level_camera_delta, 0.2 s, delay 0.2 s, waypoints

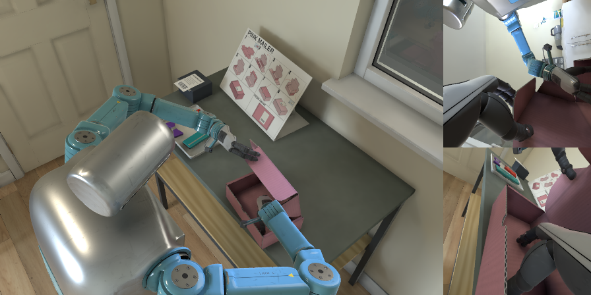R 134 1157 723, 1 100 2, 2 -2 100, 94, tips 16 -6 123, 21 102 125, 5 104 125. L 104 966 848, 91 30 -29, 5 61 79, 50, tips 15 -14 124, 21 -80 125, 4 -79 125. Base. Camera 1173, 0 74 67, 100 0 0

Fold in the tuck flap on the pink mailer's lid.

R500501500499500501500t501500500i500501500m500499501 L500503501500500501498t500500500i500506500m500500500 B500500500
